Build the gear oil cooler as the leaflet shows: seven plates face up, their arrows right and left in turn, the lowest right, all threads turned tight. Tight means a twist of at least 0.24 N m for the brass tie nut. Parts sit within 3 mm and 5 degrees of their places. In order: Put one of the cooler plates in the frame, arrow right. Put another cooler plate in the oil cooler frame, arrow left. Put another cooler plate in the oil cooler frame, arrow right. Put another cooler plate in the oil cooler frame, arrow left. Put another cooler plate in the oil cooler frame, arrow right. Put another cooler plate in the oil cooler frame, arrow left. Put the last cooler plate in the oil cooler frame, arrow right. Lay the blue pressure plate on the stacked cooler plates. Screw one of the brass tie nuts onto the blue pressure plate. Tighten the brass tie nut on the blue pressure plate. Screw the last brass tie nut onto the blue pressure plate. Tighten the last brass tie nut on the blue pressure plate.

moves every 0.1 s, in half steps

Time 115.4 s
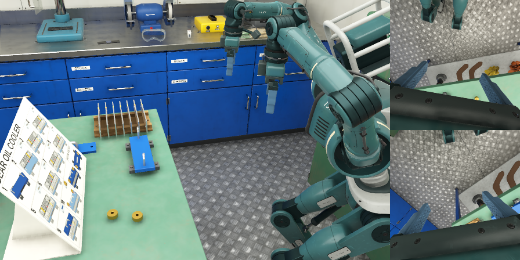C532 R537628563500600500482500402110e601587601 L559620478500600500482500402110e586585411

hold
R500496500 L500496500
R500484500e500484500 L500484500e500484500
R500470500e500468500 L500470500e500468500
R500456500e500458500 L500456500e500458500
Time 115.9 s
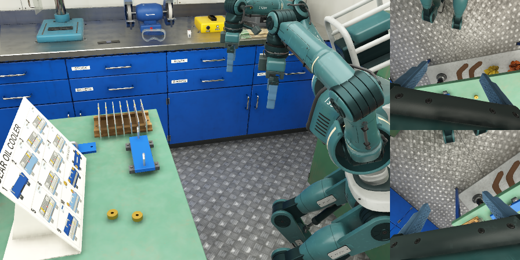C532 R537623563500600500482500402110e601584600 L559615478500600500482500402110e586581411

R500448500e499456497 L500448500e501456503
R500448500e499456497 L500448500e501456503
R500456500e500458500 L500456500e500458500
R500462500e500458500 L500462500e500460500
R500462500e500460500 L500460500e500460500
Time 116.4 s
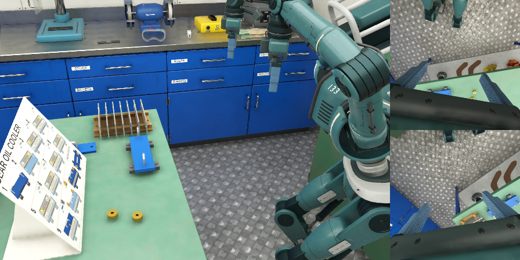C532 R537611563500600500482500402110e601572600 L559602478500600500482500402110e586570411

R500462500e500460500 L500460500e500460500
R500460500e500460500 L500460500e500460500
R500462500e499460502 L500464500e500460500
R500464500e499460502 L500466500e499460497
R500474500e500462504 L500474500e499464497
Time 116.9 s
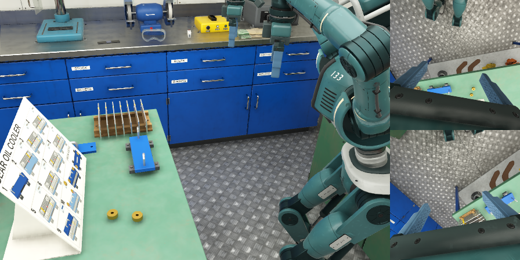C532 R537600563500600500482500402110e600561600 L559592478500600500482500402110e586559411

R500488500 L500486500
hold
hold
hold
hold
R515520505500512500460 L498520510500488500462
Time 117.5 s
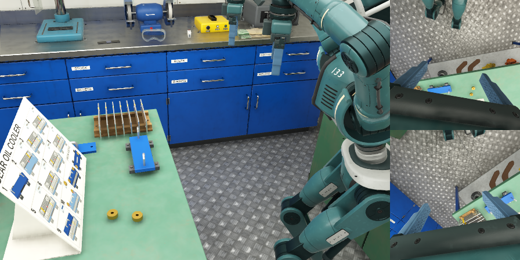C532 R537600563500600500482500402110e601559600 L559591478500600500482500402110e586557411

R531544510500528500460 L495544520500476500500
R548572516500546500460 L492570532500460500500e474506512
R561592520500560500460e539522558 L490588541500448500500
R565604521500570500460e532544570 L488600545500440500500
R565610521500574500460e527550565 L488604545500436500500
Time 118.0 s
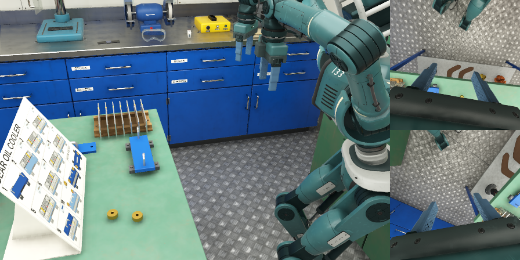C532 R550620567500600500441500419072e609564614 L557611487500600500522500402072e581556416

R561610520500576500460e524552557 L487606542502434501500e462506540
R560610517498578499460e520558553 L488608541502432501500e453514544
R559612516498580499465e514572555 L490608541502432501500e461508557
R556610517500580500500e510578549 L490608541500432500500e468500569
R550600516500574500500e510572540 L490606540500432500500e471500577
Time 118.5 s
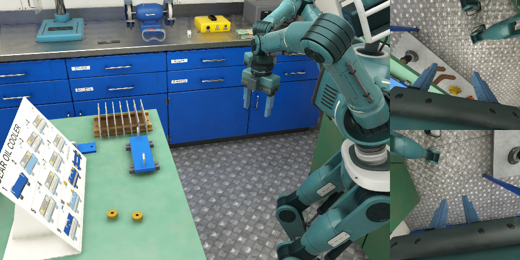C532 R566650572500600500402500478027e614581628 L554640498501600500575499434072e571557431

R541582512500564500500e510566531 L490602535501434503500e471506577
R529560509500548500500 L491590529501440503500e465520561
R519540507500534500500 L494574523502450501500e467526548
R508520502 L494552517502464501500e479520536
R503506499500506500500 L496536514500476500500e485518524
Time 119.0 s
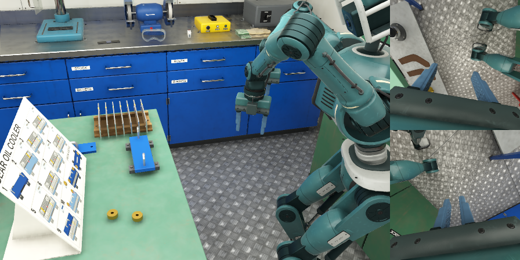C532 R573665574500600500401500517019e615591633 L551662505500600500597500478072e563562447

L498518508e490512508
R500498500
L500498500502500501500
hold
hold
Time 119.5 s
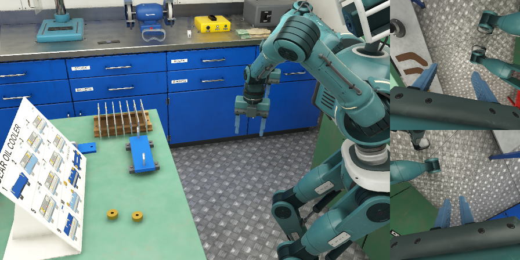C532 R573665574500600500402500518019e615591633 L551664506500600500598500483072e561563448

hold
B504498503
B512495508
B522491513
B530487518
B538484523
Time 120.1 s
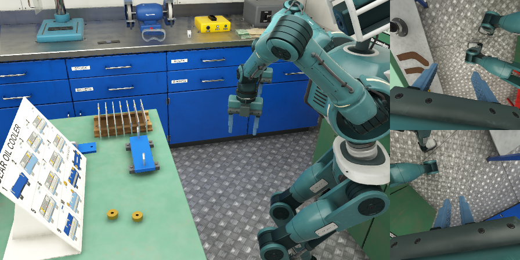C532 R563665576499600500401499514019e604591637 L544664508500600500599500486072e556563450

B545482528
L498502499 B551479531
B556477535
B560476537
B563475539
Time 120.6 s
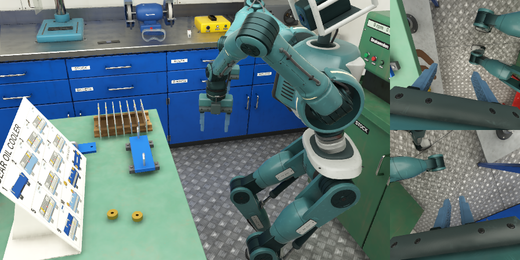C532 R529665581499600500400499502019e562591646 L518664511500600500600500498072e537563455

B565474540
B565474540
B564475539
B562476538
B559477536
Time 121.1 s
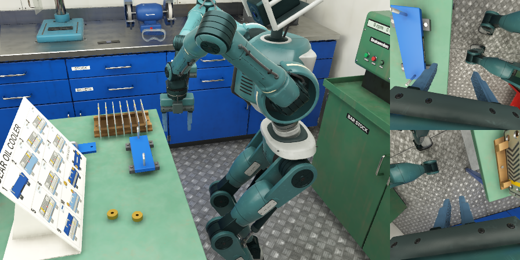C532 R487665582500600500401500487019e509591651 L486664511500600500599500513072e513564458

B554478533
B548480530
B542483526
B534486522
B526489516
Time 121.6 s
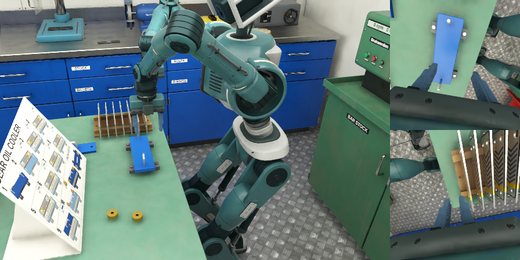C532 R456665578500600500403500477019e471591649 L463664508500600500597500523072e496564458

B518492511
B509496506
hold
hold
hold
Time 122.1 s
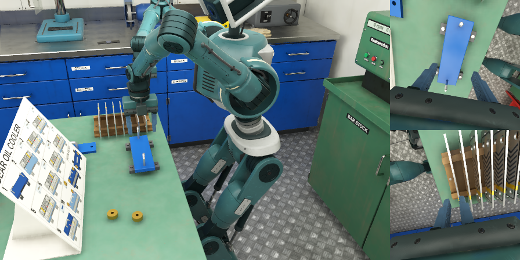C532 R451665577500600500403500475019e464591649 L459664507500600500597500525072e492564458

hold
hold
hold
R500504500
R496522500e492518498
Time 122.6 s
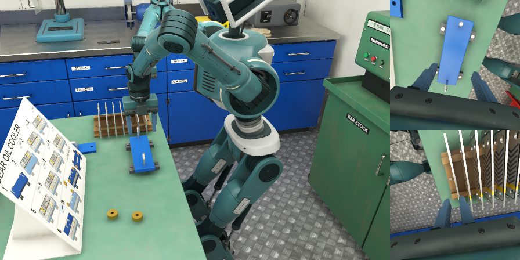C532 R450666577499600500403499475019e464591649 L459664507500600500597500525072e493563458

R493544501e487534500
R490562502
R488570501500502500500
R493562501e485540495
R497544501
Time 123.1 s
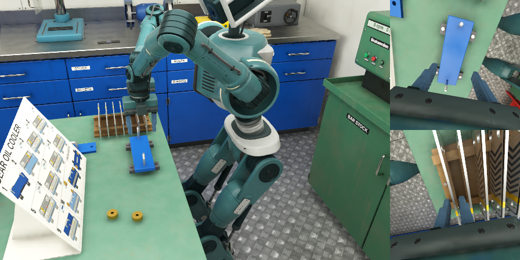C532 R448682578500600500403500476019e459601647 L459664507500600500597500525072e492563458

R500524500
hold
hold
hold
R499500502500500500481
hold
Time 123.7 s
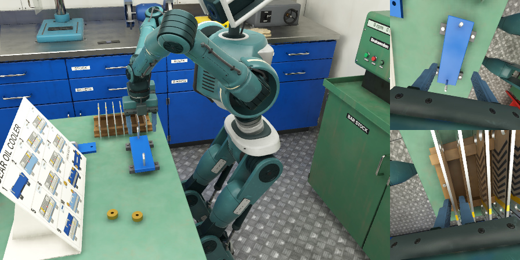C532 R448684578500600500403500475014e459603647 L459664507500600500597500525072e492563458

R500500500
hold
hold
hold
R500496500 L500498500
R500478500 L500488500
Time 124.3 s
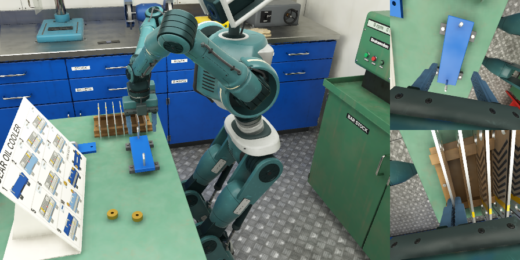C532 R448683578500600500403500475003e459603647 L459664507500600500597500525072e492563458

R500454500 L500474500
R500428500 L497458503500506500500
R500414496501504494500 L494448508500516500500
R502426486503518479500 L491450516500528500500
R503446475506534468500e477468465 L485460522500538500500
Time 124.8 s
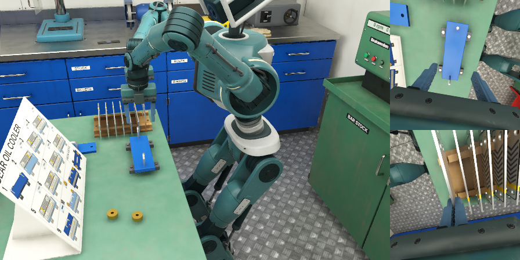C532 R448666576506600501402506481003e461597648 L458653509500600500599500514072e496561455

R503466466505540460500e470478460 L485468524500542500500
R503476464502542457500e474492466 L485468524500542500500
R505482465496542456500 L485468524500542500500
R503484464493542457500 L485470524498542499500
R504484462491542458500 L485472524500542500500
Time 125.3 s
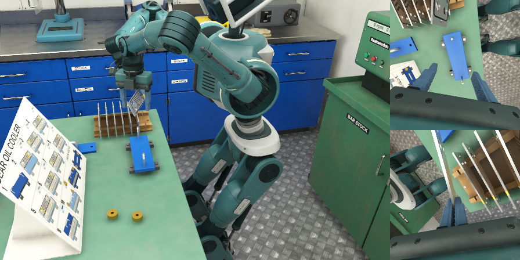C532 R449659567542590491412543518003e455596640 L454644515500600500597500475072e493564457

R502486461488542459500 L485472524500542500500e489504515
R502486461484542462500 L485476524500542500500e488504516
R502488461482542463500 L486480526500542500500
R503490460477542463500 L485486524500542500500
R501490459475542464500 L485490524500542500500
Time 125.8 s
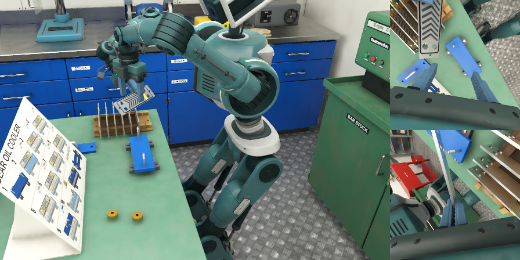C532 R450656556562567458445575537003e454603642 L449638521500600500579500439072e489566460

R501490459473542468500 L486496525500542500500
R501490459471542471500 L486502525500542500500
R502492457469542472500 L485508524500542500500
R500494456466542473500e521536525 L485514524500542500500e482516520
R498496457464540477500 L488522521499538502500
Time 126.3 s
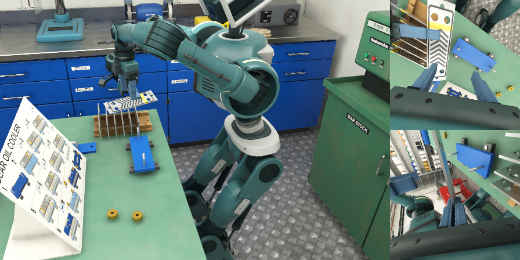C532 R450654545552533422482594528003e459613649 L446639528501600500550500413072e484571465

R500496458463540481500 L490528517499532502500
R500498462466536487500 L491528516500528500500
R499500469472530489500 L490524513502522501500
R499498478479522493500 L493518510502516501500
R499498484485514495500 L497512507500512500500
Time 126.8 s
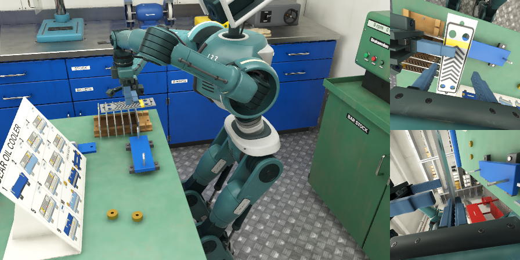C532 R450653536528504404499600504003e464624652 L443645532500600500528500404072e480576468

R500498491492508498500
L500502500
hold
hold
L500512500500500500494
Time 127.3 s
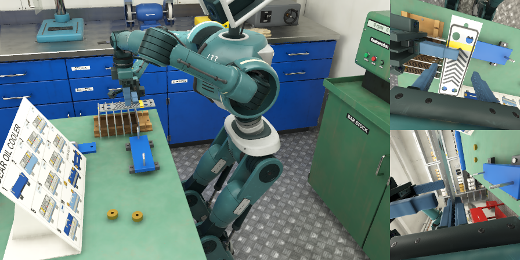C532 R450653535525500403500600500003e464626652 L443646532500600500525500403072e479577468

L498526499
L501528498499500497500
L501522498
L500512500
hold
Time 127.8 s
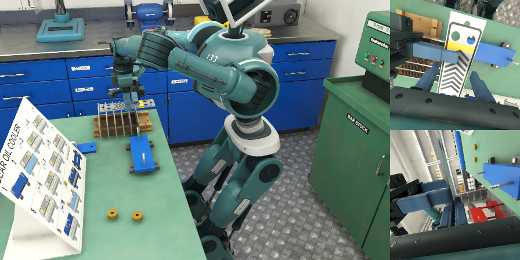C532 R450653535525500403500600500003e464626652 L443652532501600500525499403066e478579468

hold
hold
L500500500500500500484
hold
hold
hold
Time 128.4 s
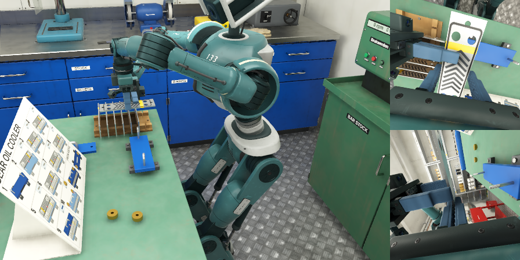C532 R450653535525500403500600500003e464626652 L443652532501600500525499403055e478579469

hold
hold
L500500500500500500493
L500500500500500500504
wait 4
R500500500500500500515
hold
hold
hold
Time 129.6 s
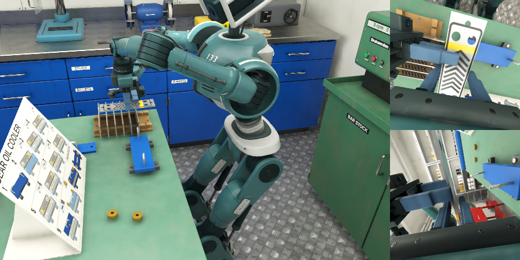C532 R450653535525500403500600500018e464626652 L443652532501600500525499403055e477579469

R497500512 L503500493
R492500532 L506500478
R490504550503494508500 L511500461500492500500
R489508561510484520500 L515502448500480500500e522484457
R493510558519474531500 L517506448500470500500
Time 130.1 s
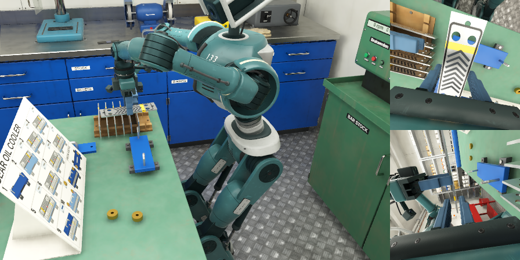C532 R448654546532508406490599505018e468623656 L445653523501600500535500406055e480578462

R498512543524468540500 L517508464500460500500
R500514533525466542500 L515508476500454500500
R500516529526464543500 L513508482500452500500
R500516529526464543500e480466486 L512510484500452500500
R498516528526464543500 L512510484500452500500
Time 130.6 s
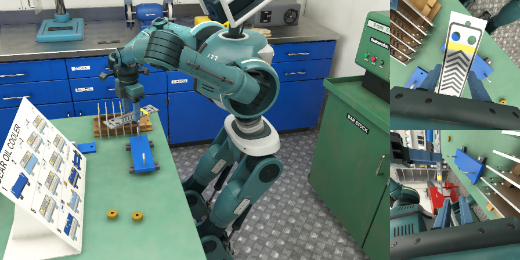C532 R447658555549544425450585517018e465615654 L449655517501600500571500429055e484575457

R497514530525466542500 L512508484500452500500e515482496
R497514531525466542500 L512508484500452500500e514480498
R497514531526466543500 L514508484500452500500
R494514532526464543500 L513510482500452500500
R492514532526464543500 L513510482500452500500
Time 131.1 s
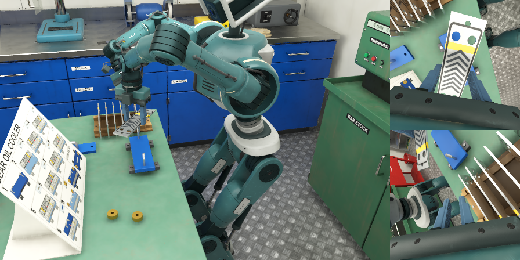C532 R446662563544578456417554512018e462608651 L452658512500600500594500467055e488570455

R490512531525466542500 L512508484500452500500
R489510533525466542500 L514508484499452502500
R489510533525466542500 L512508484499452502500e516482503
R488508532525466542500 L512514484500454500500e513484506
R486508531525466540500 L511520485500458500500
